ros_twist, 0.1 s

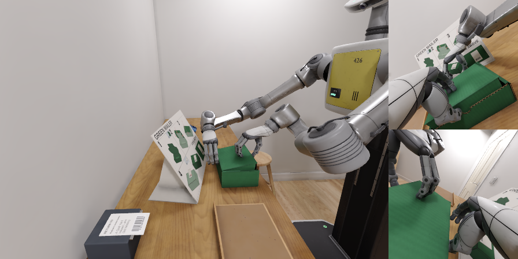R 657 -14 64, -10 34 -93, 15 93 33, 49, tips 13 18 134, 25 84 135, 6 84 135, -11 84 131. L 517 5 102, 22 1 -98, -98 -4 -22, 45, tips 14 -22 133, 25 -82 135, 6 -86 135, -11 -81 131. Base. Camera 739 763 468, 1 -95 -31, -100 0 -4

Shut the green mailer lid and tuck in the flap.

right_twist: {linear: {x: 0.000, y: 0.000, z: 0.000}, angular: {x: 0.00, y: 0.00, z: 0.00}}
right_gripper: {position: 0.049}
right_thumb: {thumb_x: 0.000, thumb_y: 0.000, thumb_z: 0.000}
right_index: {index_x: 0.000, index_y: 0.000, index_z: 0.000}
right_middle: {middle_x: 0.000, middle_y: 0.000, middle_z: 0.000}
right_ring: {ring_x: 0.000, ring_y: 0.000, ring_z: 0.000}
left_twist: {linear: {x: -0.013, y: -0.004, z: -0.017}, angular: {x: -0.04, y: 0.69, z: 0.01}}
left_gripper: {position: 0.043}
left_thumb: {thumb_x: 0.004, thumb_y: 0.012, thumb_z: -0.001}
left_index: {index_x: 0.001, index_y: -0.012, index_z: 0.003}
left_middle: {middle_x: 0.000, middle_y: 0.000, middle_z: 0.000}
left_ring: {ring_x: 0.000, ring_y: -0.021, ring_z: 0.000}
cmd_vel: {linear: {x: 0.000, y: 0.000}, angular: {z: 0.00}}
